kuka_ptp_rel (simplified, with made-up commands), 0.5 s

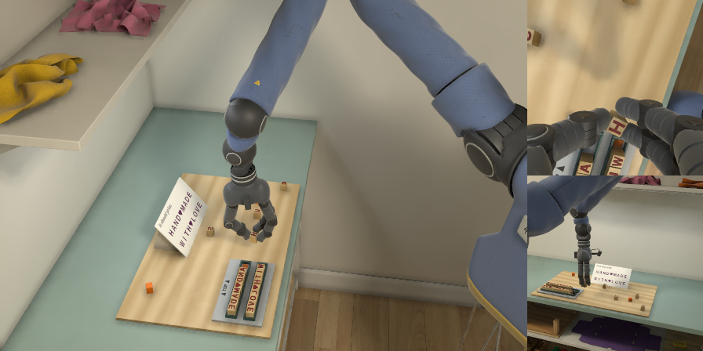R joints -24 128 -2 124 -54 16 -25, 498 -565 887, -15 -4 -99, -93 36 12, 6, tips 0 -16 175, 15 10 175, -15 17 178. Torso joints 621. Base. Camera 1017 577 1920, -36 -74 -57, -90 43 1

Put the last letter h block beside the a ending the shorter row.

PTP_REL {A1 -9.61, A2 2.85, A3 7.87, A4 -2.11, A5 2.15, A6 -1.08, A7 -3.67}
GRIP(0.0)
